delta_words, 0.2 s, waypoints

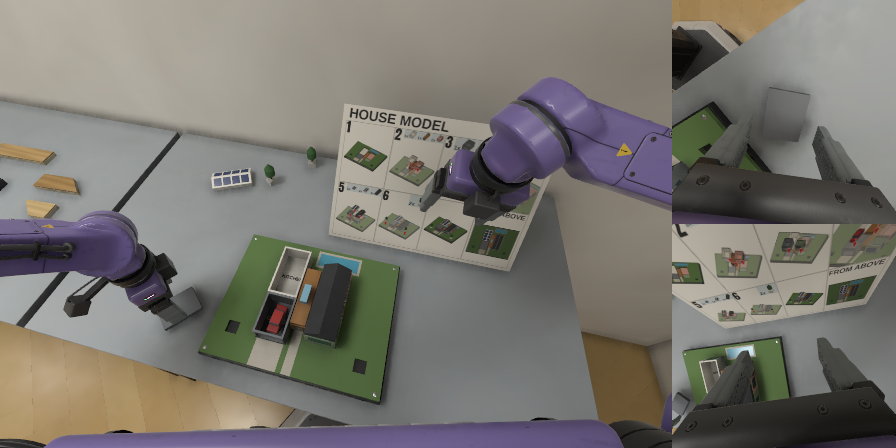R 190 393 306, -5 96 28, 97 11 -22, 80. L -323 575 226, 0 100 0, -58 0 81, 76. Base. Head -1 55. Camera 1435, 0 82 57, 100 0 0

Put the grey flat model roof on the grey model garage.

R near 1 tipaway 0 L left 1 down 38 tipaway 0 B500500500
